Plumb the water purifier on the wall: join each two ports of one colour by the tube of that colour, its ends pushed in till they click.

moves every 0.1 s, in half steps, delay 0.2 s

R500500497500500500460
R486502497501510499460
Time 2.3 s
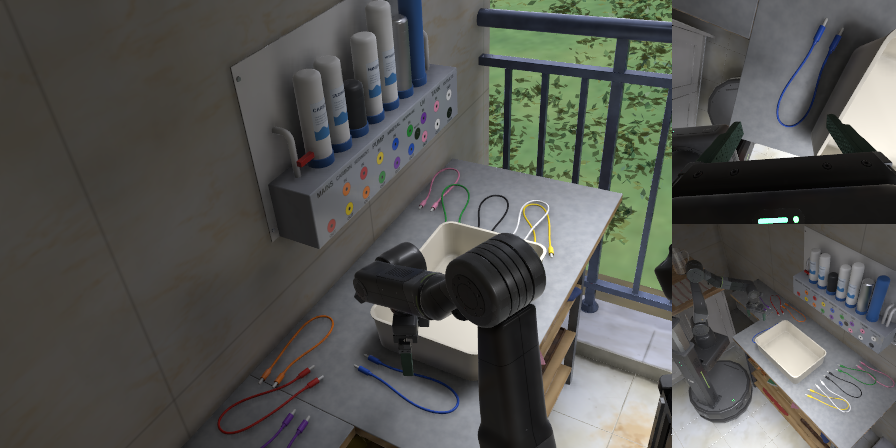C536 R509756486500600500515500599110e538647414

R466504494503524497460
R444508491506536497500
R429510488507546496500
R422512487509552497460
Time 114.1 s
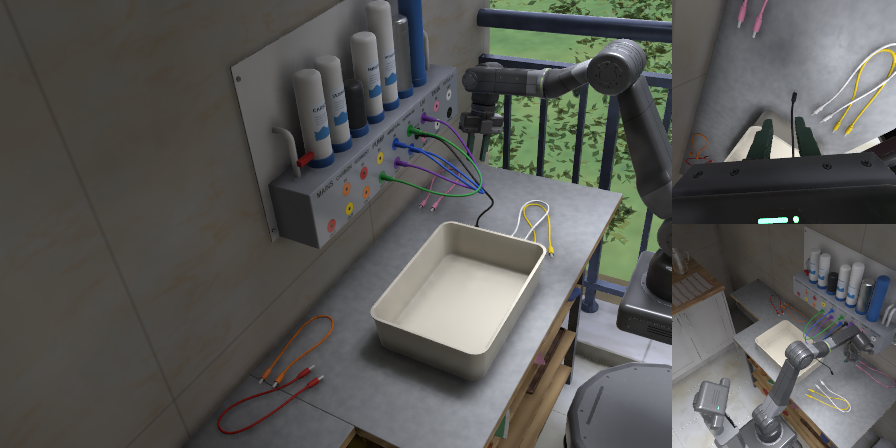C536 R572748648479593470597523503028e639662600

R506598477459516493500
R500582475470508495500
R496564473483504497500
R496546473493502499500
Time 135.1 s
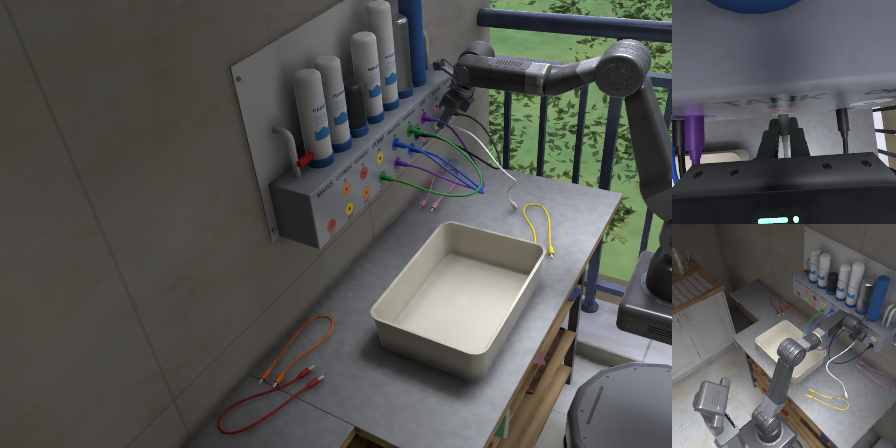C536 R550718662462589526556500583025e641656586

hold
hold
R517466492499502499500
R535434488499504499500
R562422492496514496500
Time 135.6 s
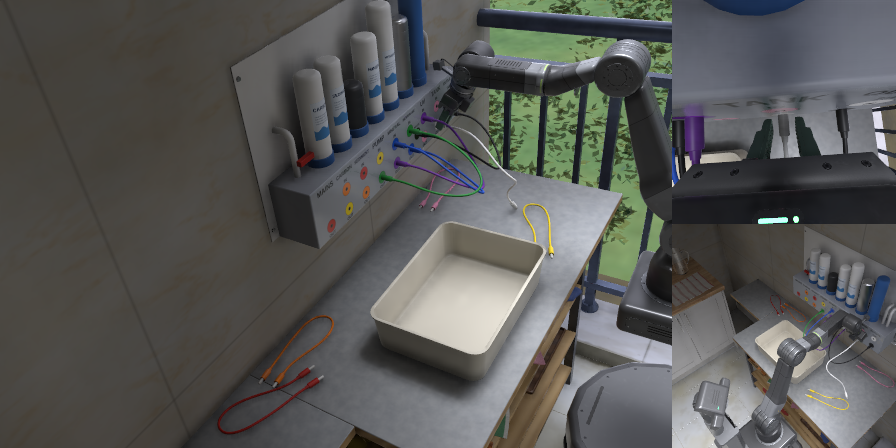C536 R550717662463589525556500583028e642655585

R582432506492526494500
R586470531487538493500
R586512548483548491500
R580538553483552494500
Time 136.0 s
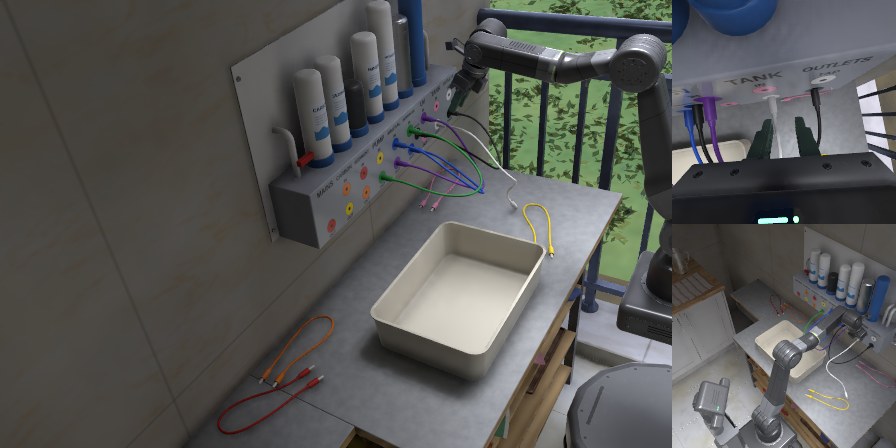C536 R564702662469591526568502574028e650652583

R577548547484552496500
R572558536480552497500
R563568527475550500500
R554580515467546501500
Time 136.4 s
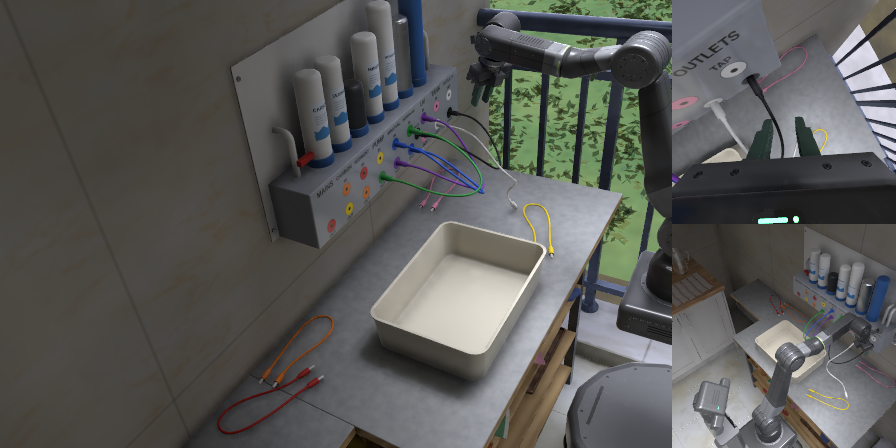C536 R582711672483596523591507541028e651653589

R547586505465542501500
R540590498460540500500
R534590492458540500500
R530590488459538498500
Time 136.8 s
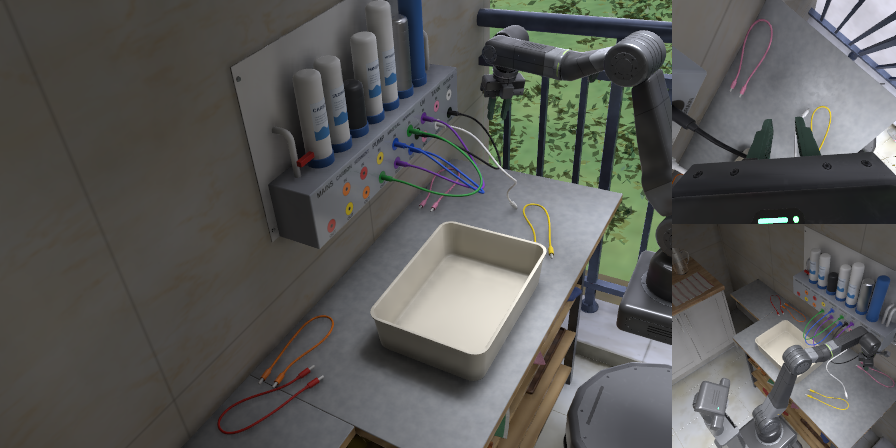C536 R592727676487599506599513509028e650655595

R530590485460538497500
R528588483462540493500
R527586482465542490500
R520586478469540488500
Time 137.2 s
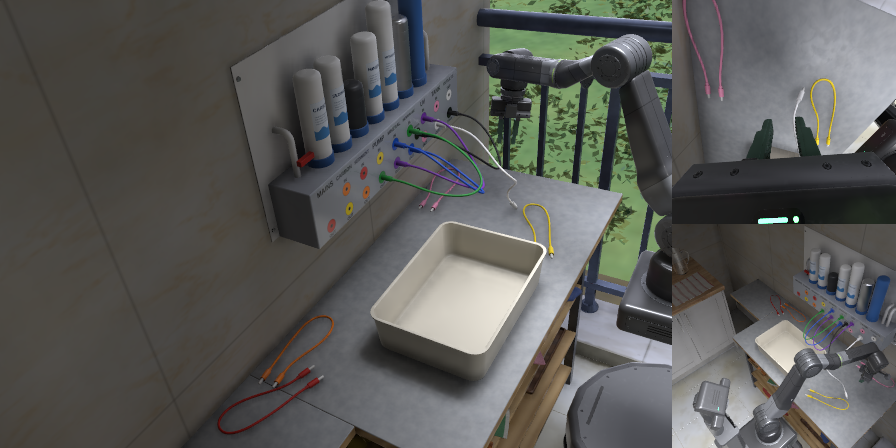C536 R599750673485596476596508471028e647663610

R516586473473536487500
R509578472482526487500
R503568475489516491500
R500552477
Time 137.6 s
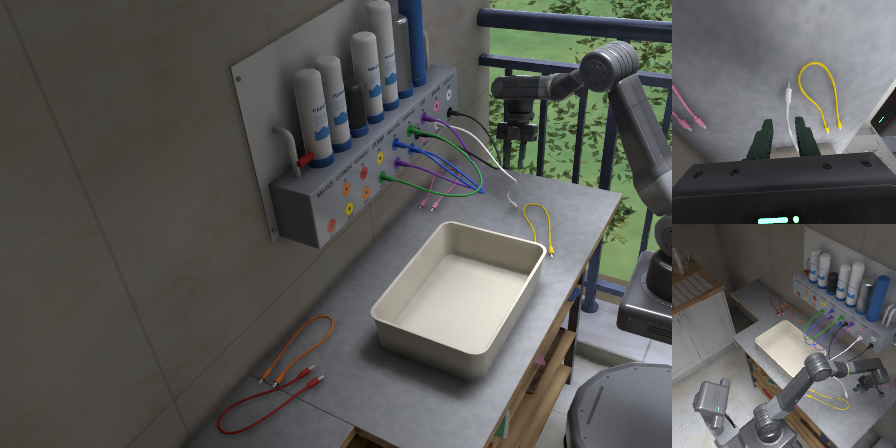C536 R603770669484590459583490445028e644670619

R499536482500502500500
R497516489
R500504497500500500500
hold
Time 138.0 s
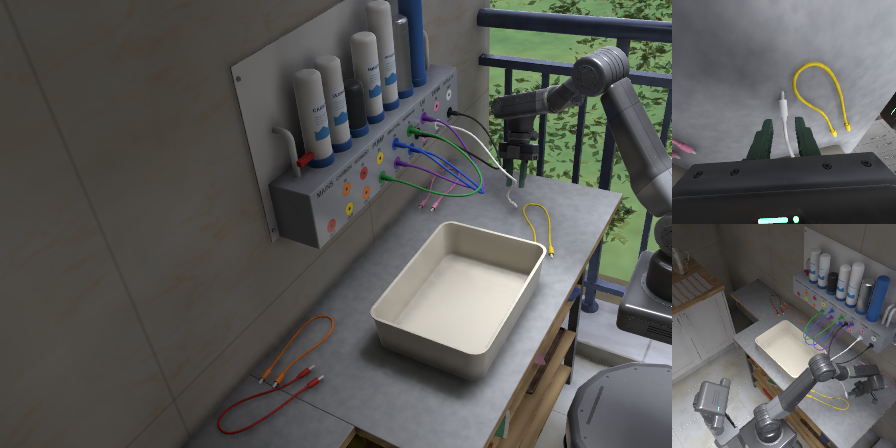C536 R603780664484589457580486442028e642672621

R501498499
hold
hold
R500498497
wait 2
